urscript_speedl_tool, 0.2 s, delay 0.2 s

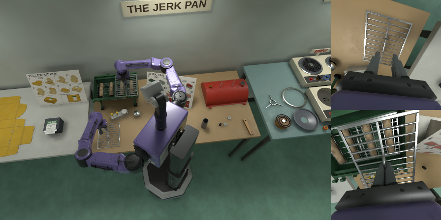R -326 1326 986, 0 100 -1, 99 0 11, 7. L -487 1458 631, 0 100 -1, -99 0 -17, 35. Base. Camera 1591, 0 88 48, 100 0 0

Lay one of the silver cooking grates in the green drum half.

speedl(in_tool([0.031, -0.001, 0.078, 0.00, 0.00, 0.00]), a=5) # right
rq_move(255) # right
speedl(in_tool([-0.002, 0.003, 0.006, 0.00, 0.00, 0.03]), a=5) # left
rq_move(161) # left
set_base([0.000, 0.000, 0.00])
